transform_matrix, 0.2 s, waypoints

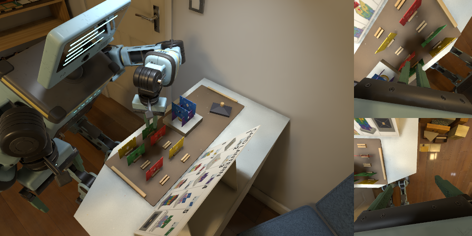R 422 -329 232, 0 0 -100, 0 -100 0, 110. L 465 27 135, 0 0 -100, -95 -30 0, 17. Base. Camera 782 -450 757, -28 64 -72, 90 43 3
right matrix: 1.000 0.000 0.000 0.422 0.000 -1.000 -0.001 -0.329 0.000 0.001 -1.000 0.232; gripper: 0.110
left matrix: 0.297 -0.955 -0.003 0.465 -0.955 -0.297 0.000 0.027 -0.001 0.003 -1.000 0.135; gripper: 0.017
base: 0.000 0.000 0.000

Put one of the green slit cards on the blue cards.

right matrix: 1.000 -0.001 0.000 0.422 -0.001 -1.000 0.000 -0.329 0.000 0.000 -1.000 0.232
left matrix: 0.010 -1.000 -0.004 0.452 -1.000 -0.010 -0.005 -0.020 0.005 0.004 -1.000 0.111
base: -0.001 0.000 0.000
